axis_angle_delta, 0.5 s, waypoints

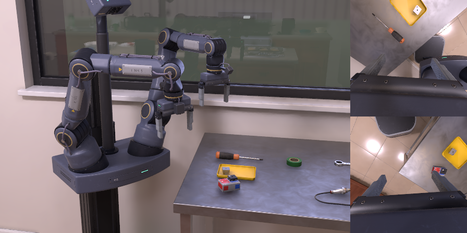R 451 22 238, -5 7 -100, 11 99 7, 110. L 328 313 269, 0 0 -100, -13 -99 0, 110. Camera 1600 -824 744, -77 57 -30, 59 80 -1

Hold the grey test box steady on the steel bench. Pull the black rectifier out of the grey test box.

right position: 2.8 4.6 -4.9; rotation: 0.51 0.36 -0.78 34.8; gripper: 7.0
left position: 7.7 -3.5 -4.6; rotation: 0.01 -0.01 -1.00 31.4; gripper: 5.6
